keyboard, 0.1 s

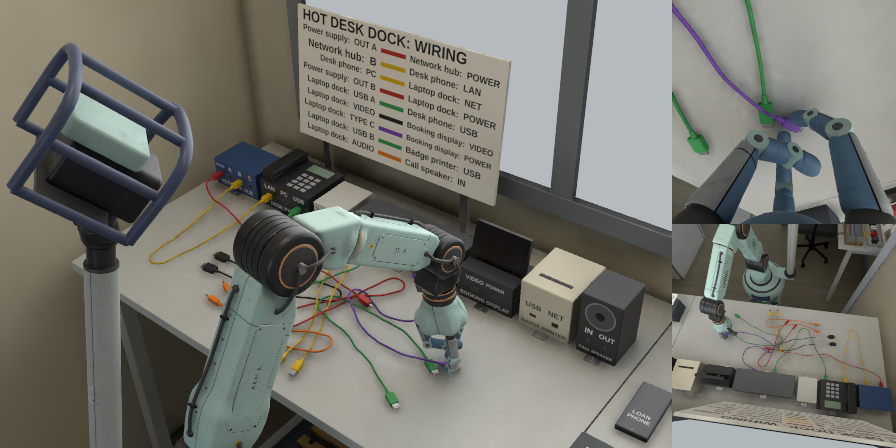R 124 1155 1170, 5 100 -2, 98 -6 -19, 27, tips 0 29 102, 15 9 147, -17 10 147. Base. Camera 1179, -4 58 81, 100 7 0

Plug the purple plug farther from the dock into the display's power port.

> k1 e2 j1 x1
